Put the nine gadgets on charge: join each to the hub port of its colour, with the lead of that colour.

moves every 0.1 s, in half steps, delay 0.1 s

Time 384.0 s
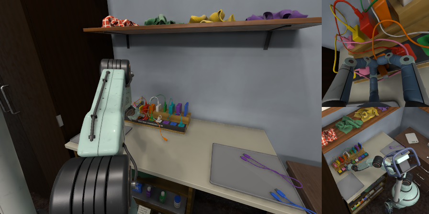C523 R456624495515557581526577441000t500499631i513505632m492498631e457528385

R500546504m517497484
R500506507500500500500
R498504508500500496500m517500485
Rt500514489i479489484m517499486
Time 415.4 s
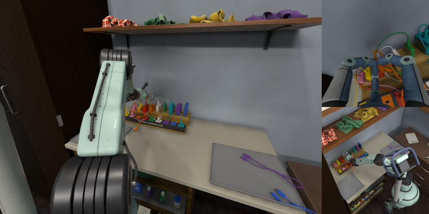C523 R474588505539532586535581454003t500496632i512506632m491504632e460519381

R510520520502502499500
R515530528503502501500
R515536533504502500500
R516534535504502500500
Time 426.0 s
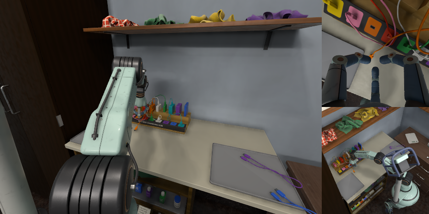C523 R461615474493599511590511459023t500480633i517510633m483510633e468526385

R486528473488494491500
R489520481492498498500
R494514487496500500500
R499508494
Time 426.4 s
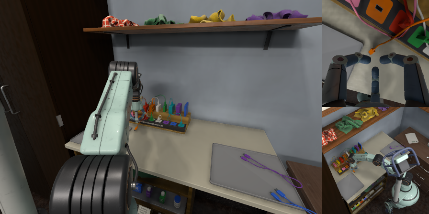C523 R458622468500600501592500462023t500480633i517510633m483510633e464530386

R499502498
hold
hold
hold
R498504501503504489500t500498500i502501500m499501500
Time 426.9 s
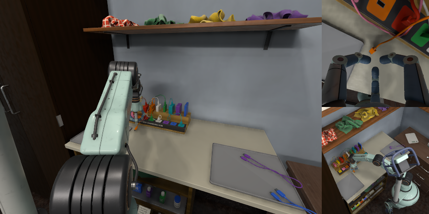C523 R458623467500600500592500462023t500480633i517510633m483510633e464529386

R497508502507510477500
R490512503517514466500
R491514505526516461500
R491514505528514465500
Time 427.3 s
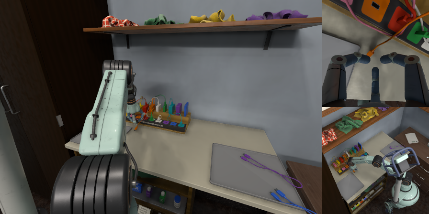C523 R457625468519598508588487454027t500478633i518510633m482511633e459528385

R491516505527510472500
R496518505519506481500
R502518503509502492500
R508520505503500498500
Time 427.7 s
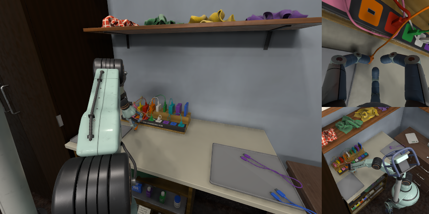C523 R457628469537590522581480445027t500478633i519511633m482511633e452527383

R508520505
R508520505
R508520505
R507516503
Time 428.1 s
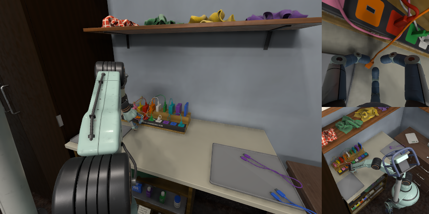C523 R458632470537590522581481445027t500478633i519511633m482511633e452530385

R504510502
hold
R500502500
hold
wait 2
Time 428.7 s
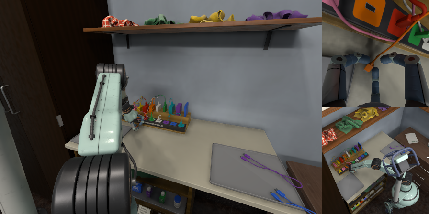C523 R459634471537590523581481445027t500478633i519511633m482511633e452531385

R499502498t500506500i495497500m504497500
R501504497
Rm504497500
R500500500t500499500i495497500m501500500
Ri495497500
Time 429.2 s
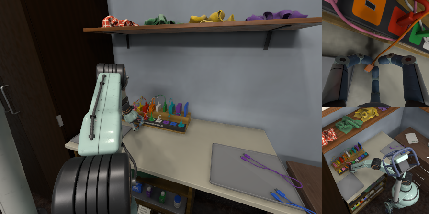C523 R459635471537590522581480445018t500483633i514508633m485509633e452531386

R500496500i495497499m500500499
R500492500i495497499
R500486500i495497500
R500476500i496498500
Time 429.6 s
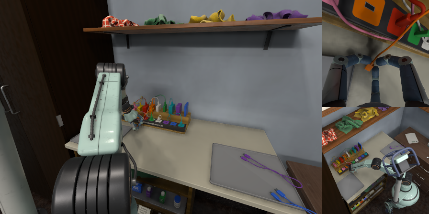C523 R459634471537590522581481445014t500482633i508505632m485509632e452531385

R500466500t500501500i500500499
R500462500t500504498i497499497m504497498
R500462500t500506500i498499500m504497500
R500470500
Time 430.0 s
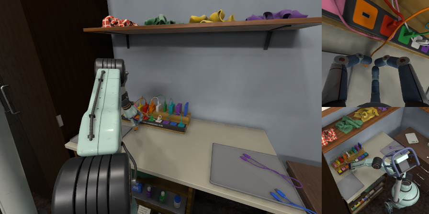C523 R459626471537590523581481445009t500484632i505503631m486508632e453527384

R500478500t500504501m503498501
Rt500505500m504498501
Rt500505500m504498500
R500500500t500505500m505497500
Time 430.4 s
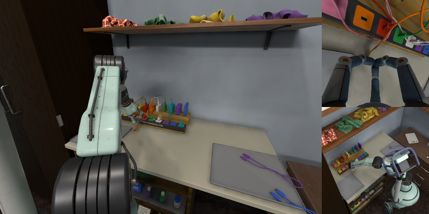C523 R459622470537590523581481445002t500490633i504503633m490506633e453524382

Rt500506499m505497499
Rt500495499i507504499m497502499
Rt500486500i514507499m489506499
hold
